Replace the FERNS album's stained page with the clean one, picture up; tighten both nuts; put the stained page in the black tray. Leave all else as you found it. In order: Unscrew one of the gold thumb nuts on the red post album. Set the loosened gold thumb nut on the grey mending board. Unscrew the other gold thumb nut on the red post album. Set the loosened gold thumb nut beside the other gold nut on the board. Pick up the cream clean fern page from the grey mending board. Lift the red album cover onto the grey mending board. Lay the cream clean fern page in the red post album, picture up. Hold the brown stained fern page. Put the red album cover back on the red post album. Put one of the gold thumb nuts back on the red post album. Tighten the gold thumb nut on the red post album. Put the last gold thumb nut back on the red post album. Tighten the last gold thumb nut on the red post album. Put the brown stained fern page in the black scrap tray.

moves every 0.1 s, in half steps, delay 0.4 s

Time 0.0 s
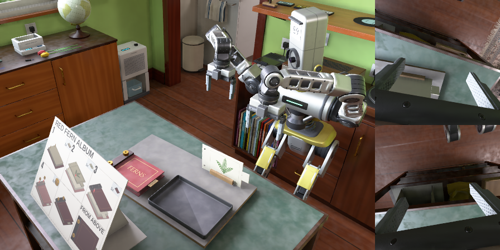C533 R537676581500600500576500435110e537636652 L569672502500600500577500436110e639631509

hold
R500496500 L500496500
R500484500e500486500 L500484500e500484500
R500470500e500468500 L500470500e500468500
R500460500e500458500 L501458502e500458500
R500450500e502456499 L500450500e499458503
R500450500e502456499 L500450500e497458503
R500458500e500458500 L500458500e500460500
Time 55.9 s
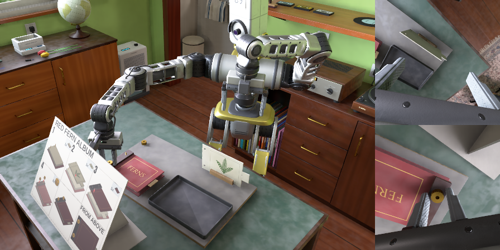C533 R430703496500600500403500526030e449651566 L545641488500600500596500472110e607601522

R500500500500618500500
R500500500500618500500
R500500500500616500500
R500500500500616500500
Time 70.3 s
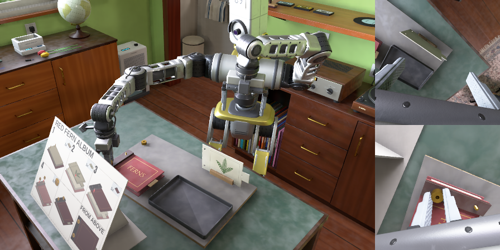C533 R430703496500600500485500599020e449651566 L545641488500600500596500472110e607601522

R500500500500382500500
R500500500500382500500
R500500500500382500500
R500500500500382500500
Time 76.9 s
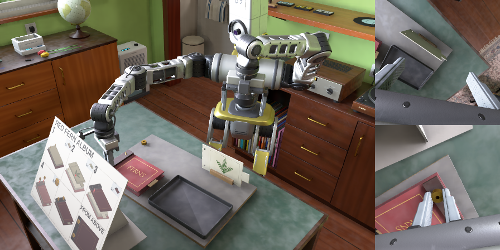C533 R429703496500600500427500568019e449650566 L545641488500600500596500472110e607601522

R500500500500382500500
R500500500500382500500
R500500500500382500500
R500500500500384500500
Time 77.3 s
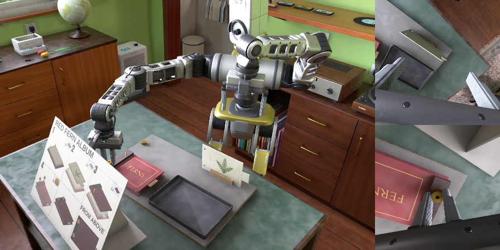C533 R429703496500600500401500485019e449650566 L545641488500600500596500472110e607601522

R500500500500384500500
R500500500500382500500
R500500500500382500500
R500500500500382500500
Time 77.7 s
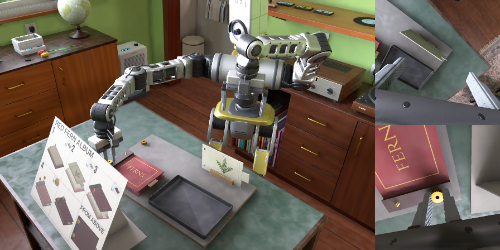C533 R429703496500600500449500414019e449650566 L545641488500600500596500472110e607601522

R500500500500382500500
R500500500500392500500
R500500500500432500500
hold
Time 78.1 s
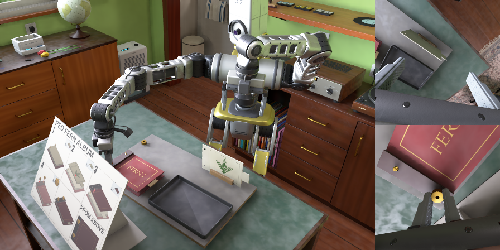C533 R429703496500600500536500407019e449651566 L545641488500600500596500472110e607601522

R500496500
R500492500
R500486500
R500480500
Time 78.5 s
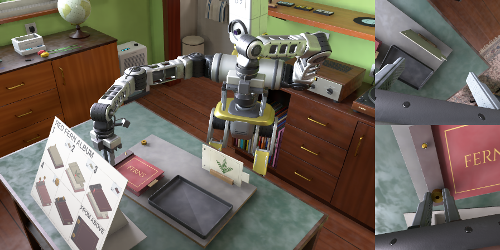C533 R429703496500600500578500438019e449651566 L545641488500600500596500472110e607601522

R500474500
R502474499
R502486499
R500496500
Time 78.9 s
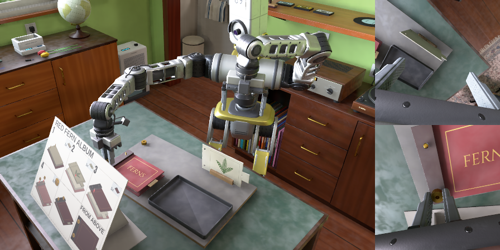C533 R429700497500600500578500437019e449650566 L545641488500600500596500472110e607601522

hold
hold
R509500514
R519502534e475494546
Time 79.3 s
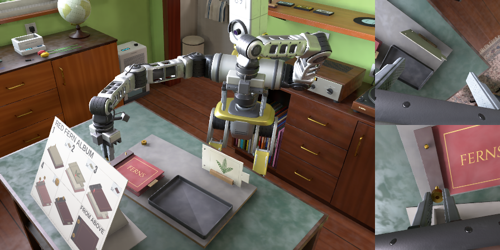C533 R429696496500600500578500437019e449648566 L545641488500600500596500472110e607601522

R533506561
R546508582
R553508592
R553508592
R548516583
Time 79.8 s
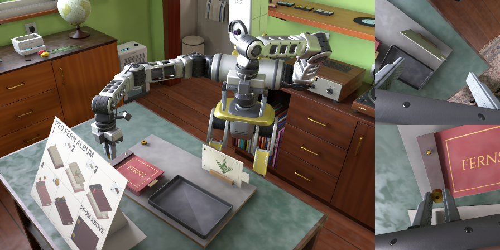C533 R432697502500600500578500437019e444648575 L545642488500600500596500472110e607601522

R539526569
R525542544
R513552521
R504544505502500499500
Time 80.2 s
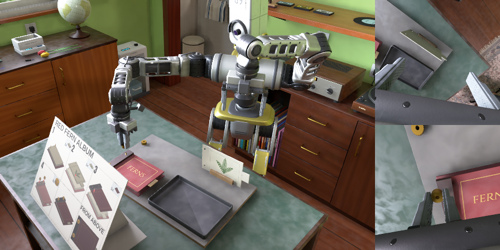C533 R443699521499600499578500437019e439650595 L545641488500600500596500472110e607601522

R500530500
R500518500
R500510500
hold
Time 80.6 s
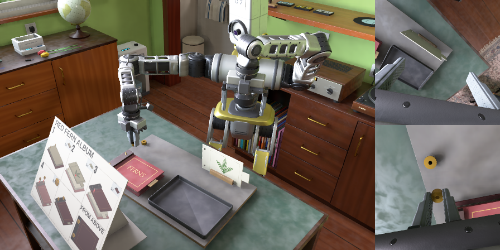C533 R448708530500600500578500437019e438653601 L545641488500600500596500472110e607601522

R500500500500500500511
R500500500
hold
hold
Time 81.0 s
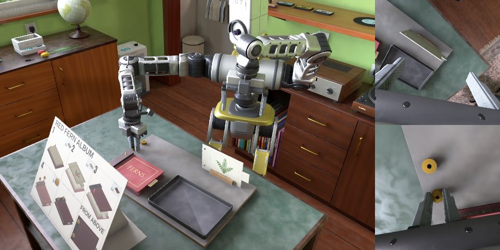C533 R448712529500600500578500437019e438653601 L545641488500600500596500472110e607601522

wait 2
R500486500 L494512502502486499460
R499472498500500500518 L485528505506470500460
R495456491 L473550507513448500460
R488448477 L463566508517426501460
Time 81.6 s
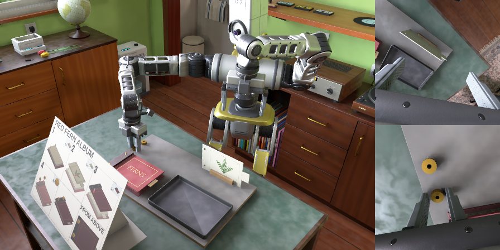C533 R448712529500600500578500437030e438653601 L545641488500600500596500472110e607601522

R476456453 L455578510520412504469e477522487
R467472433e510484436 L451582512521408506500e484518489
R461484418e516486419 L453580509518414509500
R457488413e523488415 L458576507514426510500
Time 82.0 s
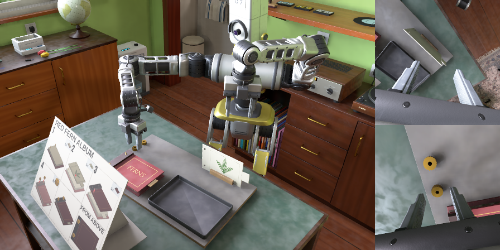C533 R447704528500600500578500437048e438652599 L541649489499600507600501503047e603604520

R465494431 L472566503509448508500e507520483
R477496455 L485554501506470504500e510526480
R489498478 L494538502e508520485
L498524501
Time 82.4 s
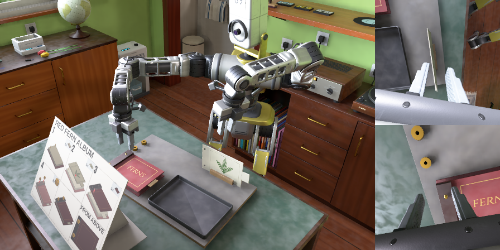C533 R440698513500600500578500437048e442649582 L531667491486598516577500563030e601608517

L500510500498500501500
L500502500
hold
hold
